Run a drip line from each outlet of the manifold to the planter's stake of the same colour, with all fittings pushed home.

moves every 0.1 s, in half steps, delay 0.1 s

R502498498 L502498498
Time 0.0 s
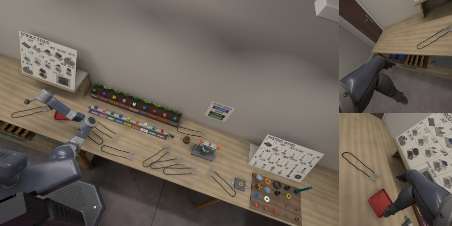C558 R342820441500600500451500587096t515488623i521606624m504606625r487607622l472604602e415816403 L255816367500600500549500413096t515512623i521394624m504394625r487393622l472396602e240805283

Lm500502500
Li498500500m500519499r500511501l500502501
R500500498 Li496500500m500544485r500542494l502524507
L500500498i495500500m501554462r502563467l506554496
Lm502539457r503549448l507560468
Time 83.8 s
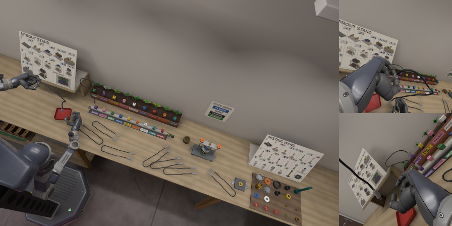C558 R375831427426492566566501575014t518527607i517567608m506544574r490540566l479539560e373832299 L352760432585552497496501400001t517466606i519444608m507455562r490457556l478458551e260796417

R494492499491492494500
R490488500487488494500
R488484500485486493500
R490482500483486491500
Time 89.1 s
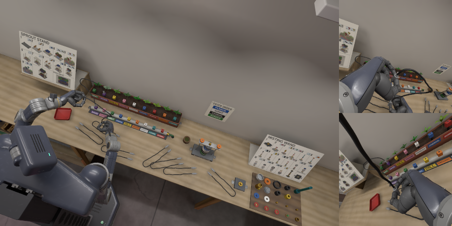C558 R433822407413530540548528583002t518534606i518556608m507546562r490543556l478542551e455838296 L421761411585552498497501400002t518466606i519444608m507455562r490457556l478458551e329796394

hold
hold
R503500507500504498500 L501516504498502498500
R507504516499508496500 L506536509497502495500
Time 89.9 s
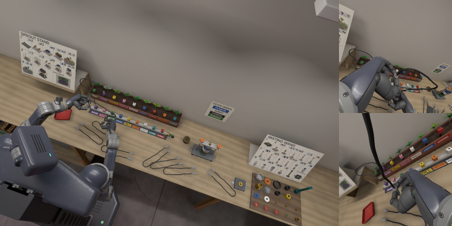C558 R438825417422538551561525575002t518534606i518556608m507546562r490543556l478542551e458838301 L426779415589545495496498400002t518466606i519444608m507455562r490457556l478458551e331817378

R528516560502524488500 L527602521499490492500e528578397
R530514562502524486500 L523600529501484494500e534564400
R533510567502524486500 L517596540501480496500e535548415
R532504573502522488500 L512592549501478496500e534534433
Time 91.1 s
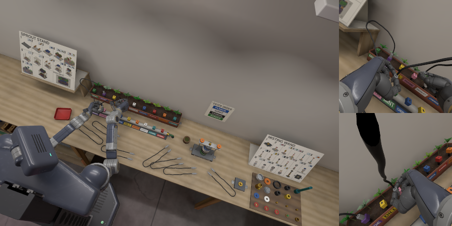C558 R460828467461547580590500544002t517534606i518556608m507546562r490543556l478542551e462829338 L430834450581542540544501410002t518466606i519444608m507455562r490457556l478458551e348835350

R517520540505508493500 L491556537500480502500
R512522524 L493548527500490500500
R504518511 L496534513500496500500
R502510502 L497520506
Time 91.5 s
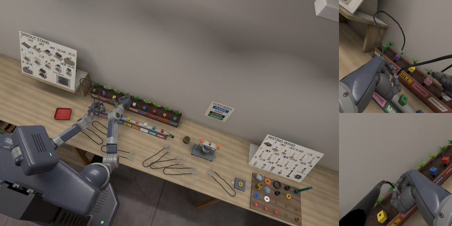C558 R463833475467546582592495540002t517534606i518556608m507546562r490543556l478542551e460824345 L428847458576543549554501416002t518466606i519444608m507455562r490457556l478458551e351835353

hold
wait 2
L500498498
hold
hold
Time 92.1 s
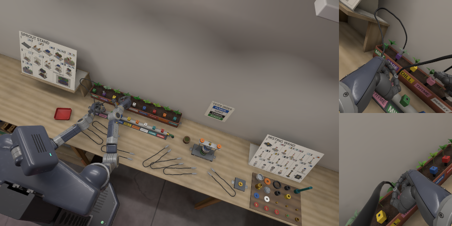C558 R463834475467546582592495540002t517534606i518556608m507546562r490543556l478542551e460824345 L428848458575543550555501416002t518466606i519444608m507455562r490457556l478458551e351835354

R502504498 L500502498501498504500
R502508498500502502500 L500506498503498509500
R502508498 L500510498501500506500
R500508498 L498510500
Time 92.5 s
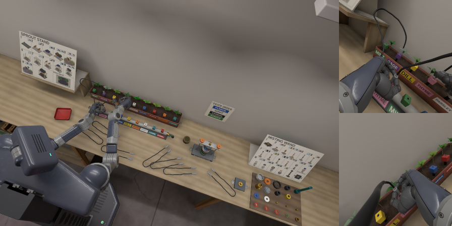C558 R464835476467546583592496539002t517534606i518556608m507546562r490543556l478542551e460824345 L428849458573546551555504417002t518466606i519444608m507455562r490457556l478458551e351835354

R501516496502500500500 L498514498t501486494
R501522496502500498500 L500518498502500500500
R501528496502500498500 L500520498504500503500
R501538496502500498500 L500528498
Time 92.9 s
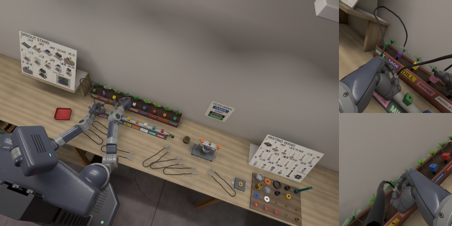C558 R464837475467543584592494539002t518534606i518556608m507546562r490543556l478542551e460825345 L428851458573545551555506416002t518466606i519444608m507455562r490457556l478458551e352835353

R500546498500500498500 L500534498502498502500
R498552498498500498500 L500536498
R499550496t500515492i503484489 L501534496497500504500t501484491i503516490
R501540496496502499500 L500530498
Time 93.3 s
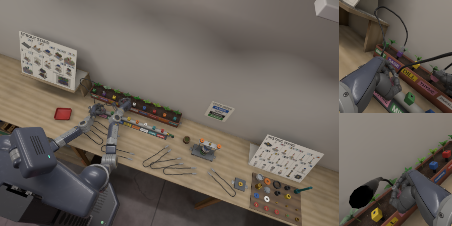C558 R463841476467542585592491539002t520534605i519556608m507546562r490543556l478542551e459824345 L428853458573545552555509417001t520466605i519444607m507455562r490457556l478458551e352835353

hold
hold
hold
hold
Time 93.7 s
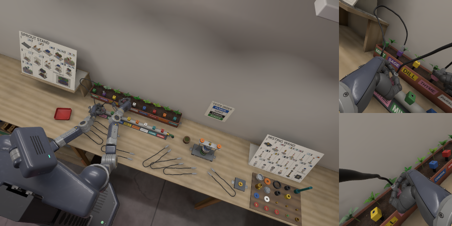C558 R463841476468542585592491539001t521535604i520557607m507546562r490543556l478542551e459825345 L428854458572545552554509417001t521465604i519443607m507455562r490457556l478458551e352835354

R501526494500500502500t499517491i503481488 L500520498495498503500t499483492i504519488
R501522494502500502500t500520488i504478485 L500516498493498507500t500480489i505522485
R501520494504502501500t500521488 L500514498491500506500
R501518494506502501500 L502516498491500506500i505522484
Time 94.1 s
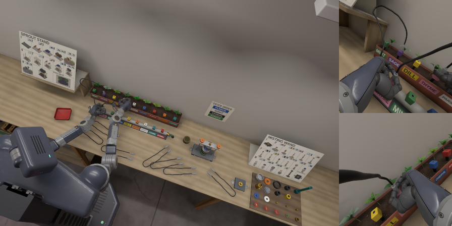C558 R463841476467539586592491539001t521535604i519557607m507546562r490543556l478542551e459825344 L428854459571548552555509417000t521465604i519444607m507455562r490457556l478458551e352835354

R501526494i505477484 L501520496493500505500t500480489
R501534494 L501526496
R501540494 L501530496
R501544494 L501532496
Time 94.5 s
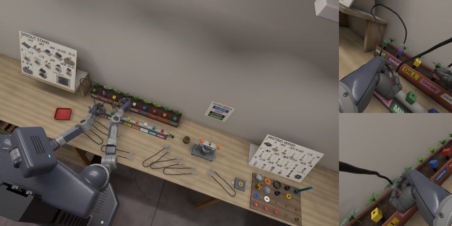C558 R463841476468536588592489538001t522536604i519557608m507546562r490543556l478542551e458825344 L428854459570551550554508416000t522464603i519443607m507455562r490457556l478458551e352834356

L501532496
hold
hold
hold
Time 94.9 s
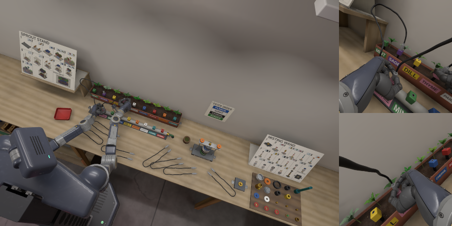C558 R463841476468536588592489538000t523536604i519557608m507546562r490543556l478542551e458825344 L428854459570551550554508416000t522464603i519443607m507455562r490457556l478458551e352834356

R501518496498500500500t498515492i503482489
R500502498500500500500t499505498i501493497
R500498498t500499500i500500499
R500498498t501498500i500501499
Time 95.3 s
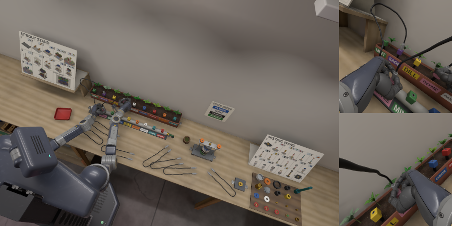C558 R464841476468536588592489538002t523535604i519558609m507546562r490543556l478542551e458825344 L429855459570551550554508416000t523463603i519444607m507455562r490457556l478458551e352834356

R500496498t500497500i500502499
R499492496t499496500i499503500 Lt498482489i504519487
Rt496493501i499508500m500499505r500498504l500499504
Rt494493502i499506500m500499506r500499504l500499503 Lt499481487i505520485
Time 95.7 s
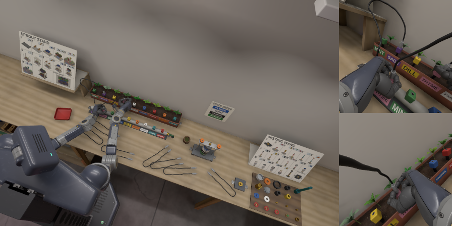C558 R464841476468536588592489538009t522530604i518563608m507545564r490542557l478541552e458826343 L430856459570552549554508416000t522459605i520449607m507455562r490457556l478458551e353834356

Rt496497502m500500506r500498507l501498506 Lt499480486i505521483
Rt498501501m500500506l500499503
Rt499502500m500499505r500500503l500500503 Lt499480485
Rm500499504r500500502l500500502 Lt499479485i505522482
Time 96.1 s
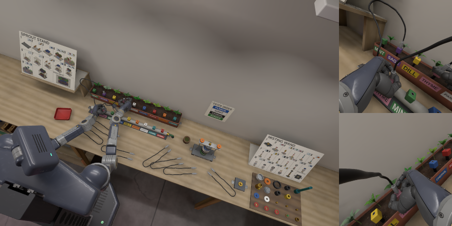C558 R464840476468536588592489538014t518527606i517566608m507544571r490540563l478539557e458826343 L430856459570552549554508416000t522459605i519449607m507455562r490457556l478458551e353834356

R496498497r500500502l501499502
R494498497l501500501 Lt499479484
Rr500500501l501500501 Lt499481486i504519485m500500501
Rr500500501 Lt499482486i504518485
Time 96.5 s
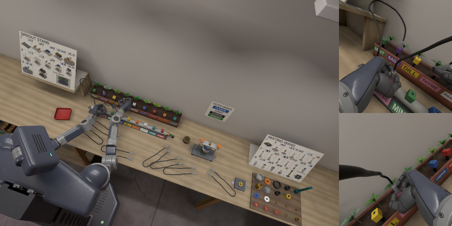C558 R463840476468536588592489538012t518528606i517566608m507544574r490540565l479539559e458826343 L430856459570552549554508416000t522458606i519449608m507455562r490457556l478458551e353834356

hold
Lt499479483i505522480
R498490498498502502500
R501476496491500505500 Lt499480485i504519484
R499468494485500505500 Lt499481485
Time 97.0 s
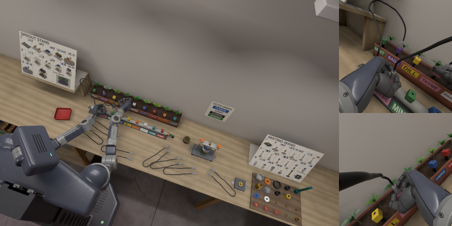C558 R464838476467538587592492538012t518528606i517566608m507544574r490540566l479539559e458826343 L430856459570552549554508416000t522458606i520449608m507455563r490457556l478458551e353834356

R499466494483500505500
R497474495487498504500
hold
hold
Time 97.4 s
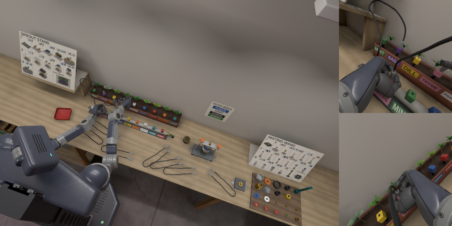C558 R464834475466544583592498539012t518528606i517566608m507544574r490540566l479539559e459825344 L430856459570552549554508416000t522458606i520449608m507455563r490457556l478458551e353834356

hold
Rt500505500i501495500
hold
R498498498i500495500
Ri500495500
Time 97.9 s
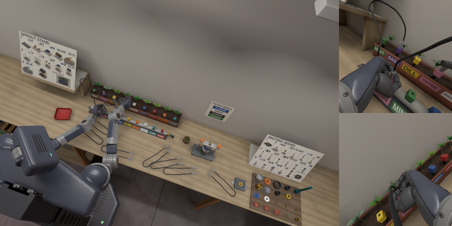C558 R464834475466545583592498539006t518532606i518562608m507544574r490540566l479539559e459825344 L430856459570552549554508416000t522458606i520449608m507455563r490457556l478458551e353834356

Rt500501500i500495500
Rt500502500i501495500
Rt500503500i501495500
Rt500503500i501495500
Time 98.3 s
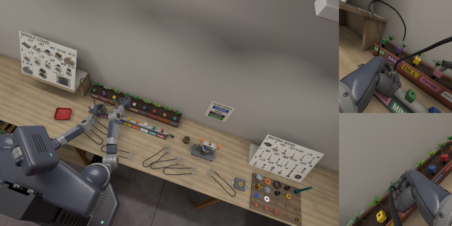C558 R464834475466545583592498539001t518534606i519556608m507544574r490540566l479539559e459825344 L430856459570552549554508416000t522458606i520449608m507455563r490457556l478458551e353834356

Rt500503500i500495499
Rt500500499i500498499
Rt500503498i501495497m500500499r500500499l500500499
Rt500506497i501493496m500500497r500500497l500500497
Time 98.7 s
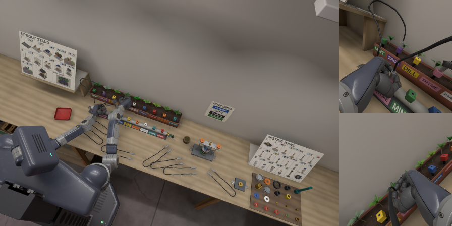C558 R464834475466545583592498539000t518535606i519553608m507544574r490540566l479539559e459825344 L430856459570552549554508416000t522458606i520449608m507455563r490457556l478458551e353834356

Rt501508497i502492496
Rm500500497r500500497l501500497
Ri501493496m500500497r500500497
Rt500506497m500500497r500500497l501501498
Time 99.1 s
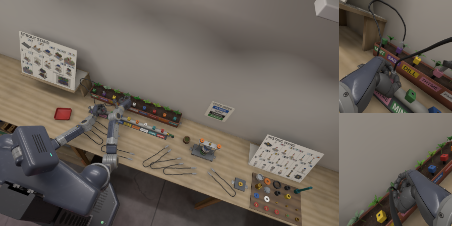C558 R464834475466545583592498539000t518536606i521552608m507544570r490540562l479539556e459825344 L430856459570552549554508416000t522458606i520449608m507455563r490457556l478458551e353834356

Rt500504498i499496497m500500497r500500497l500500498
Rm500500497l500500498
Rm500500497r500501497l500500498
Rm500500497
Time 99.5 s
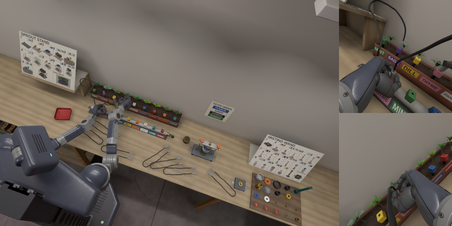C558 R464834475466544583592498539000t518536606i519553608m507544566r490540559l479540553e460825344 L430856459570552549554508416000t522458606i520449608m507455563r490457556l478458551e353834356

Rt501505498i501494497m500501498l500501499
R495500503t501508496i502492495r499501499
R495502507m500501499l500501499
R495508505i499492495r500501499l500501499
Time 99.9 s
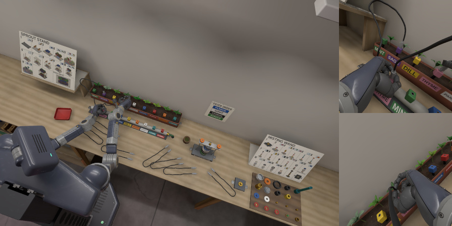C558 R463834475466545583592498539000t518537605i524551607m507545564r490542557l479541552e459825345 L430856459570552549554508416000t522458606i520449608m507455563r490457556l478458551e353834356

R498518502t500509496i496494496r500501499
R498530498t500510496i496492496
R500540498t501512494i497490494 Lt499479484i505522481
R503550496t501514493i500487492
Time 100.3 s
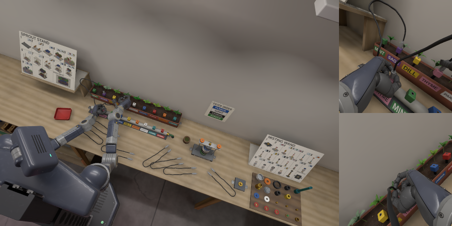C558 R462835476465543583592497540000t519537605i521552607m507545563r490543556l478541551e459824345 L430856459570552549554508416000t522458606i520449608m507455563r490457556l478458551e353834356

R505558495t501515493i502485491
R505558493t501517492i503484490 Lt500479483i506523480
hold
Rt501516493 Lt498486490i503515489
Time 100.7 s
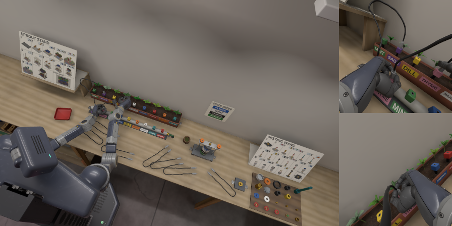C558 R463836477465542584592497540000t519538603i520552606m507545563r490543556l478541551e459824346 L430856459570552549554508416000t522458606i519449608m507455563r490457556l478458551e353834357

Li503514489m500501501r500500501
Lt498485489i503515488m500501502l500501501
L490514496t499480484i505521481
L496504497500498500500t497490492i502511490m500500504r500502503l501501503
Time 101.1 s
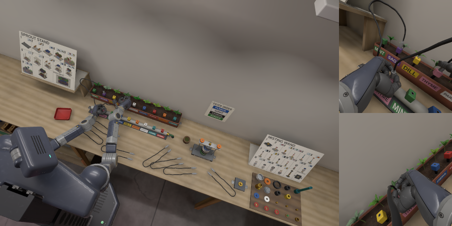C558 R463836477465542584592497540000t519538603i520552606m507545563r490543556l478541551e459824346 L430856459570552549554508416000t522458606i520449608m507456565r490457557l478459552e353834357

L498498498502500500500t496505499i499494497m500500506r500501504l501501503
R500550490 L498496498t495514502i498485500m500500506r500501505l501502506
L496496499i498486500m499499505r500500504
L498496500t498511502i498490500m499499505r500500503l500501504
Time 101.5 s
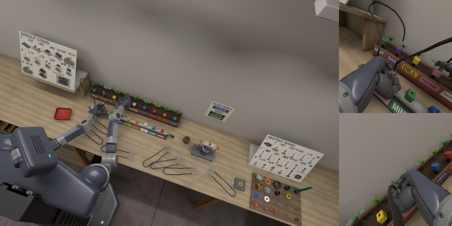C558 R463836477465542584592497540000t519538603i520552606m507545563r490543556l478541551e459824346 L430856459570552550554509416004t518467607i518439607m507456570r490459562l479461557e353834356

L502496502t499503499i499497500r500500502
L502498502m500501501r500500502
Lt500499499i500501500m500501501r500501501
Lm500501501r500501501
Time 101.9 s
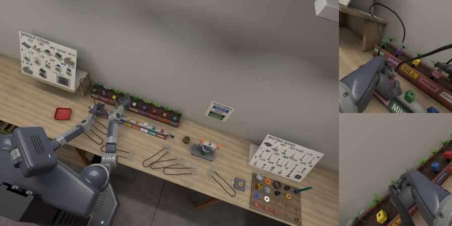C558 R463836477465542584592497540000t519538603i520552606m507545563r490543556l478541551e459824346 L430855458570551550554509416013t517472607i517433608m506456574r490459565l478461560e353834356

hold
hold
hold
L501504504
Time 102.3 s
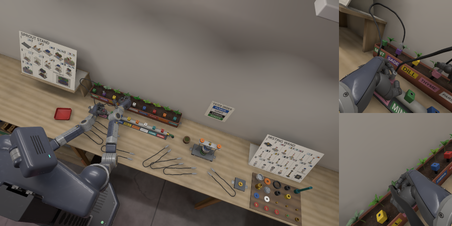C558 R463836477465542584592497540000t519538603i520552606m507545563r490543556l478541551e459824346 L430855458570551550554509416012t517472606i517434608m506456574r490460566l478461560e353834356

L503504505
hold
L502502502m501501501
hold
